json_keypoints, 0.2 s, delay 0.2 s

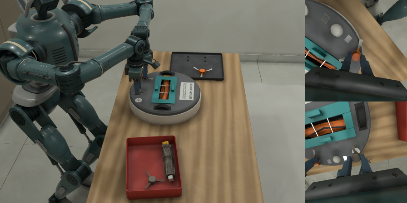R 453 -1 134, 0 0 -100, 32 -95 0, 26. L 398 162 95, 1 1 -100, -75 66 0, 26. Base. Camera 1050 -1088 1036, -35 71 -62, 91 42 -3
{"right": {"points": [452.7, -1.0, 254.1, 445.7, 21.0, 134.1, 460.4, -22.9, 134.1]}, "left": {"points": [397.5, 161.6, 215.0, 380.7, 177.6, 95.0, 415.6, 147.2, 95.0]}, "base": [0.0, 0.0, 0.000]}

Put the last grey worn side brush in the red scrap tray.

{"right": {"points": [454.7, -1.3, 254.1, 451.1, 8.9, 134.1, 457.9, -11.4, 134.1]}, "left": {"points": [398.6, 161.9, 201.0, 372.9, 184.9, 81.4, 422.8, 141.3, 80.6]}}
